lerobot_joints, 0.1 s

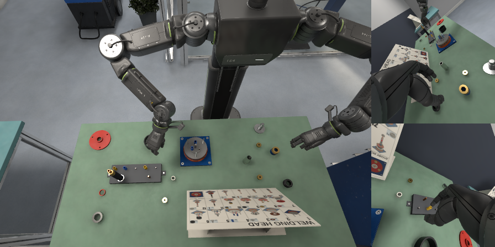R joints 60 83 -90 126 27 -66 95, 422 -377 161, 2 -1 -100, 85 -52 2, 13, tips 12 21 105, 12 58 105, 5 36 62, -8 34 56, -18 34 49. L joints 73 71 -90 115 103 -47 -43, 425 217 201, 0 0 -100, -25 97 0, 43, tips 13 -12 104, 20 -68 105, 5 -67 105, -9 -34 56, -18 -32 50. Torso joints 765. Base. Camera 700 -251 936, -46 -1 -89, 3 100 -2
{"right_j1.pos": 60.4, "right_j2.pos": 83.3, "right_j3.pos": -90.3, "right_j4.pos": 126.1, "right_j5.pos": 27.3, "right_j6.pos": -66.1, "right_j7.pos": 95.2, "right_grip.pos": 16, "right_thumb_x.pos": 12.2, "right_thumb_y.pos": 21.4, "right_thumb_z.pos": 104.8, "right_index_x.pos": 12.5, "right_index_y.pos": 57.5, "right_index_z.pos": 105.5, "right_middle_x.pos": 5.3, "right_middle_y.pos": 36.2, "right_middle_z.pos": 62.4, "right_ring_x.pos": -8.5, "right_ring_y.pos": 33.8, "right_ring_z.pos": 55.6, "right_little_x.pos": -18.2, "right_little_y.pos": 33.5, "right_little_z.pos": 49.3, "left_j1.pos": 73.0, "left_j2.pos": 71.4, "left_j3.pos": -90.5, "left_j4.pos": 114.6, "left_j5.pos": 102.9, "left_j6.pos": -47.1, "left_j7.pos": -42.9, "left_grip.pos": 53, "left_thumb_x.pos": 12.6, "left_thumb_y.pos": -11.8, "left_thumb_z.pos": 104.0, "left_index_x.pos": 20.0, "left_index_y.pos": -67.7, "left_index_z.pos": 105.5, "left_middle_x.pos": 5.2, "left_middle_y.pos": -67.2, "left_middle_z.pos": 104.9, "left_ring_x.pos": -8.6, "left_ring_y.pos": -33.6, "left_ring_z.pos": 55.7, "left_little_x.pos": -18.1, "left_little_y.pos": -32.5, "left_little_z.pos": 50.2, "t1.pos": 765.0, "forward.pos": 0.0, "left.pos": 0.0, "turn_left.pos": 0.0}

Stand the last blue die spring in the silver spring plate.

{"right_j1.pos": 61.7, "right_j2.pos": 84.5, "right_j3.pos": -87.1, "right_j4.pos": 114.1, "right_j5.pos": 35.5, "right_j6.pos": -66.2, "right_j7.pos": 95.9, "right_grip.pos": 16, "right_thumb_x.pos": 12.2, "right_thumb_y.pos": 22.2, "right_thumb_z.pos": 104.8, "right_index_x.pos": 12.3, "right_index_y.pos": 57.5, "right_index_z.pos": 105.4, "right_middle_x.pos": 5.2, "right_middle_y.pos": 36.2, "right_middle_z.pos": 62.5, "right_ring_x.pos": -8.5, "right_ring_y.pos": 33.8, "right_ring_z.pos": 54.9, "right_little_x.pos": -18.2, "right_little_y.pos": 33.5, "right_little_z.pos": 49.0, "left_j1.pos": 73.0, "left_j2.pos": 71.4, "left_j3.pos": -90.5, "left_j4.pos": 114.6, "left_j5.pos": 102.8, "left_j6.pos": -47.1, "left_j7.pos": -42.9, "left_grip.pos": 54, "left_thumb_x.pos": 12.6, "left_thumb_y.pos": -11.5, "left_thumb_z.pos": 104.1, "left_index_x.pos": 19.9, "left_index_y.pos": -67.8, "left_index_z.pos": 105.5, "left_middle_x.pos": 5.1, "left_middle_y.pos": -67.0, "left_middle_z.pos": 104.9, "left_ring_x.pos": -8.6, "left_ring_y.pos": -33.5, "left_ring_z.pos": 55.8, "left_little_x.pos": -17.5, "left_little_y.pos": -32.5, "left_little_z.pos": 49.6, "t1.pos": 765.0, "forward.pos": 0.0, "left.pos": 0.1, "turn_left.pos": 0.0}
